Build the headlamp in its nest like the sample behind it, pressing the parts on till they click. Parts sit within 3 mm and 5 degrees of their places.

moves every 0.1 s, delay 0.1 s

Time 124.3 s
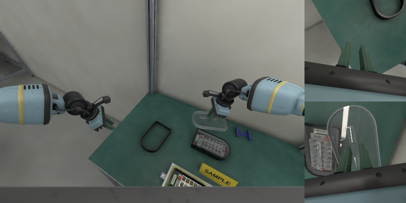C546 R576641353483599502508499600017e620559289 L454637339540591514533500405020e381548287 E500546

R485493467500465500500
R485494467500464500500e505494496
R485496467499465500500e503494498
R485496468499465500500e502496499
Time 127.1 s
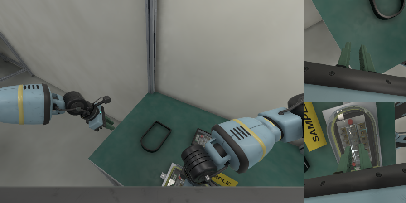C546 R541646277515599491450500414017e602565300 L454637339540591514533500405020e381548287 E500546

R500510500
R500511500
R500512500
R500515500
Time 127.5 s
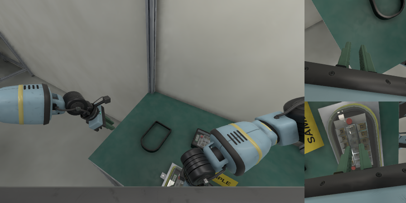C546 R541650277515599491450500414017e602567300 L454637339540591514533500405020e381548287 E500546

R500517500
R500517500
R501512500
R501504500
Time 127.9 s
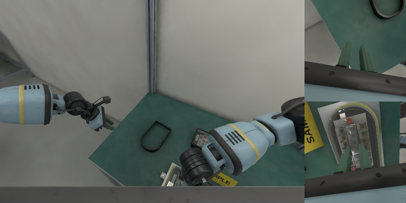C545 R541651277515598491450500413017e601568300 L454638339540591514533500405020e381549288 E500546

R501500500
R500499500
hold
hold
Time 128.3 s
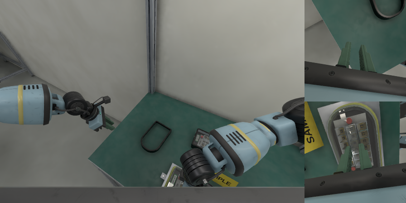C546 R541650277515598491450500414017e601568300 L454637339540591514533500405020e381548287 E500546

hold
hold
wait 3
R499500499500500500511
hold
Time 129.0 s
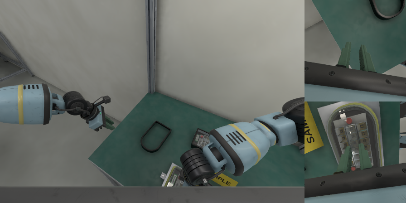C546 R541650277515599491450500414017e601568300 L454637339540591514533500405020e381548287 E500546

hold
hold
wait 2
E492500
E471500
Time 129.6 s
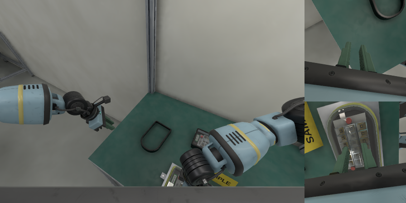C546 R540650277515599491450500414028e601568300 L454637339540591514533500405020e381548287 E500546

E448500
E439500
E453500
hold
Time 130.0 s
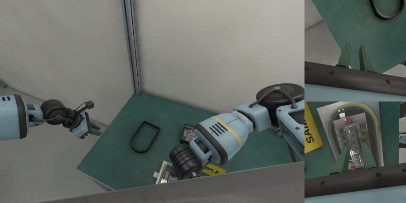C546 R531650283516599494468500405028e585568318 L433637327536591522551500414020e372548262 E488546

hold
hold
hold
hold
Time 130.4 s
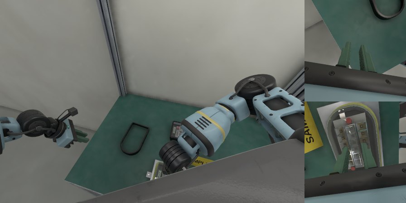C546 R527650285516599495474500404028e580568323 L427637323535591524556500417020e371548254 E485546

hold
R500488500
R500477501500502500500
R497476505500511500500
R494480509500521500500
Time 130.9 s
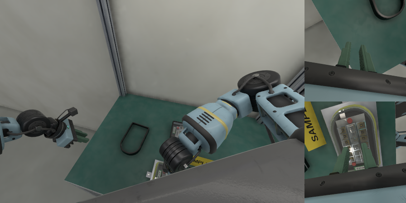C546 R527643286516599494467500406028e582564324 L427637323535591524556500417020e371548254 E485546

R492485512501529500500e507492500
R491489513501533500500
R491492512501535500500
R491494511501535500500
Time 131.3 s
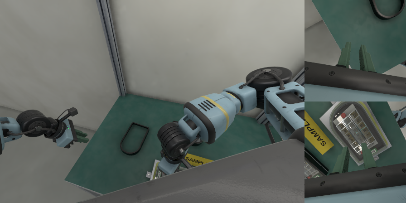C546 R523637291512599489427501432028e585562323 L427637323535591524556500417020e371548254 E485546

R491495511501535501500
R491495512501535501500
R491496512501535501500
R491497512501535501500e506500498
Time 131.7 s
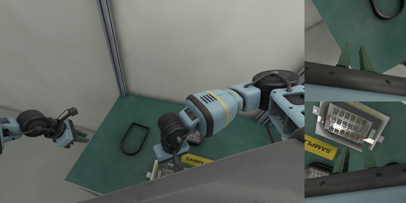C546 R520635296506599486404501472028e588563322 L427637323535591524556500417020e371548254 E485546

R491497512501535501500
R491497512501535501500
R491497512502535501500
R491497513502535502500
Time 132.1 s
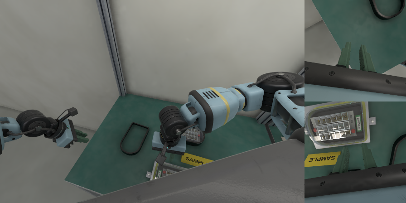C546 R516634301497599487403500525028e591563321 L427637323535591524556500417020e371548254 E485546

R491498513501535502500
R492498513501535502500
R491498513502535502500e500502499
R491499513502535502500
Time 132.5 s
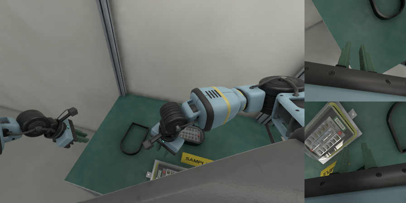C546 R512633306490599493429497570028e592566320 L427637323535591524556500417020e371548254 E485546

R491499513502535502500
R492499513501535502500
R492498514502535502500
R492499514502535502500
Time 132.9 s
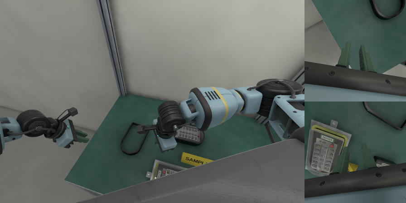C546 R508632313486599504481493598028e591569320 L427637323535591524556500417020e371548254 E485546

R492499514502535503500e493505501
R493499514502535503500
R493499514502535503500
R493500514502535503500
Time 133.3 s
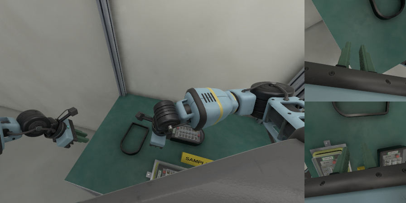C546 R505632319487598513527491596028e588571320 L427637323535591524556500417020e371548254 E485546

R493500514502535503500
R493499514502535503500
R493500514502534503500
R493500514502534503500
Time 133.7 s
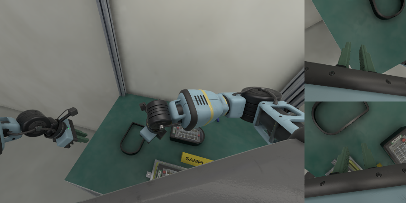C546 R502632325492597522572490569028e583575320 L427637323535591524556500417020e371548254 E485546

R493500514502535504500e483507501
R493500514503535504500
R493501515503535504500
R492502515502535504500
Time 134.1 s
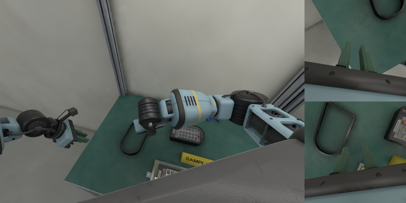C546 R499632331500596528597493523028e576579320 L427637323535591524556500417020e371548254 E485546

R492502515502533504500
R492502515503530503500
R493503513502524502500
R493503512501516502500
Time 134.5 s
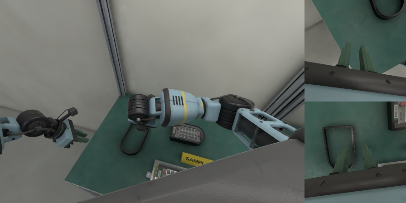C546 R495633338510595529596499471028e566584319 L427637323535591524556500417020e371548254 E485546

R496502507501508501500
hold
hold
hold
hold
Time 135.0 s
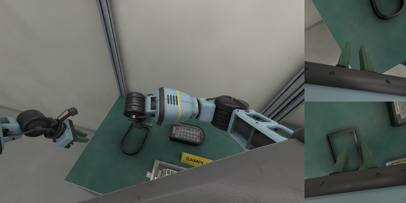C546 R494634340511595529593500465028e564584319 L427637323535591524556500417020e371548254 E485546

R500511501
R500524501
R500534501
R500537501500500501500
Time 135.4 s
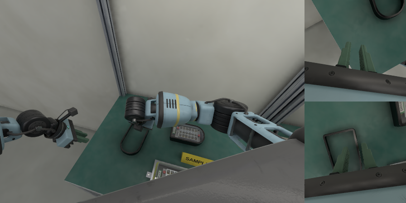C546 R494641340511595529594499465028e564586318 L427637323535591524556500417020e371548254 E485546

R500534500
R500529500
R499523500
R500520500
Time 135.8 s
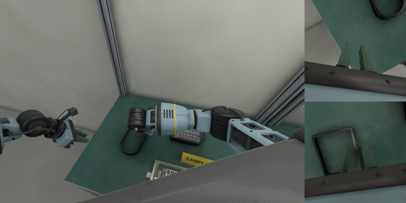C546 R494656341511595529593500464028e563593314 L427637323535591524556500417020e371548254 E485546

R500512500
hold
hold
hold
R500500500500501500472
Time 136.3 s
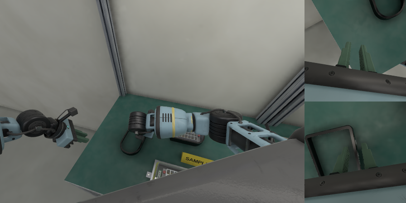C546 R494659341511595529594500465028e562594313 L427637323535591524556500417020e371548254 E485546

hold
R500500500500500500500
hold
hold
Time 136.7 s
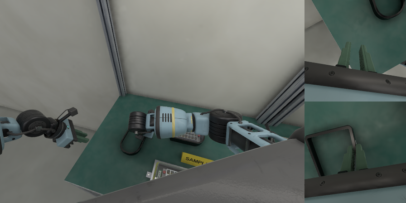C546 R494659341511595529593500464006e562594313 L427637323535591524556500417020e371548254 E485546

hold
R500493500
R500482500
R503473497500496500500
R507470491500490500500e516485509
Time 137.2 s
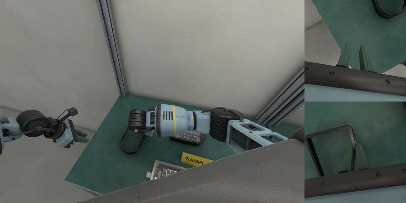C546 R495652340510595529594500466006e564592314 L427637323535591524556500417020e371548254 E485546

R511472485500482500500
R515476479500474500500
R516482476500468499500
R516487476500467499500
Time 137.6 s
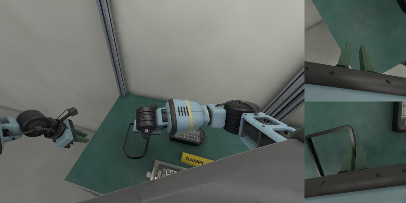C546 R499642333501595531600501496006e573587317 L427637323535591524556500417020e371548254 E485546

R516492475500467500500
R516494475499467500500
R517496475499467499500
R517498475500467500500e531485494
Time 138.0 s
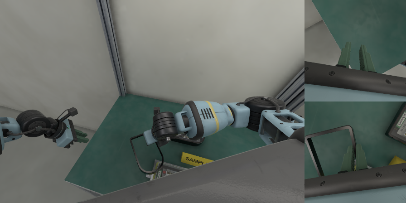C546 R507638321485595526586500551006e591580315 L427637323535591524556500417020e371548254 E485546

R517500474500467500500e530485492
R518501473500467500500e529487491
R519504472500468500500e528489489
R519506472500470500500
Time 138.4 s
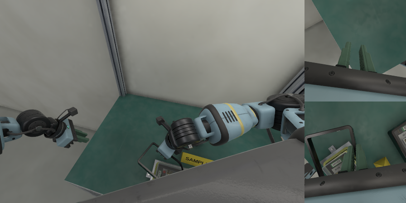C546 R515639309474595516552500586006e604574311 L427637322535591524556500417020e371548254 E485546

R517506476500475500500
R514510481500483499500
R509508488500492499500
R503504495500497500500
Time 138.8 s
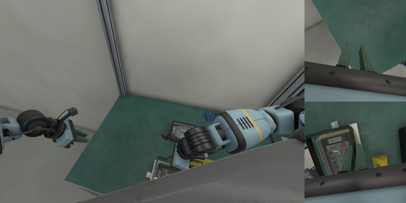C546 R521642301471595509527499596006e611573307 L427637323535591524556500417020e371548254 E485546

hold
hold
hold
R501504500499500500500
R501509500498500500500
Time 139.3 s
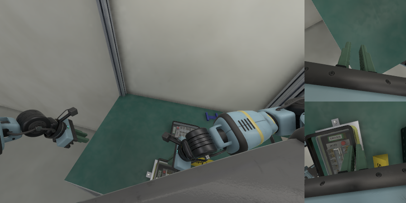C546 R521643300470595508526500596006e611574307 L427637323535591524556500417020e371548254 E485546

R501511500
R500511500
R499511500
R500511500
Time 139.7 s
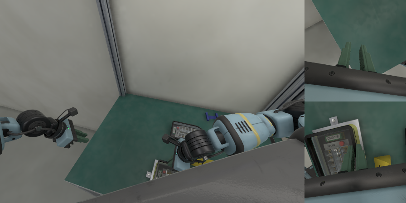C546 R521647300470595507526501596006e611575307 L427637323535591524556500417020e371548254 E485546

R500507500
hold
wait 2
R500500500500500500512
hold
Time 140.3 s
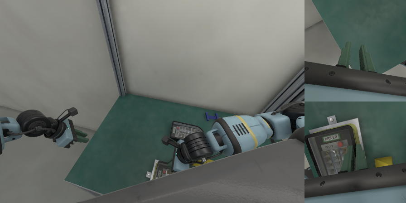C546 R521650300470595507526501596006e611577306 L427637323535591524556500417020e371548254 E485546

hold
hold
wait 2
R500490500
R501481499500500499523e501489504
